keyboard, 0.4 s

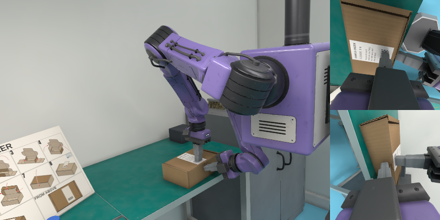R 132 454 946, -66 37 65, -26 -93 26, 0. L 99 423 979, -2 100 2, 71 3 -71, 0. Base. Camera 504, -2 21 98, 100 9 0

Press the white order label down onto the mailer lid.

L> a29 r5 w29
